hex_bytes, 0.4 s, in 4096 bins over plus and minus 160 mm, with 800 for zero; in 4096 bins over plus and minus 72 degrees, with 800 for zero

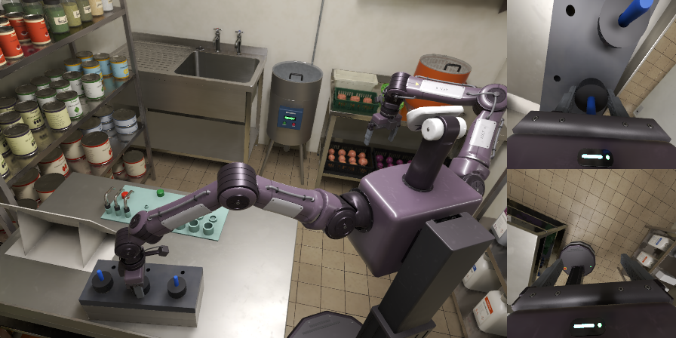R 572 755 1161, 0 100 0, 95 0 32, 110. L -296 949 574, 1 100 1, 20 1 -98, 55. Base. Camera 1109, 4 63 78, 100 -6 0

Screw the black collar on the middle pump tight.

7FF7FC7FF8008008000007FC804807809800D3B8BB7FD802801
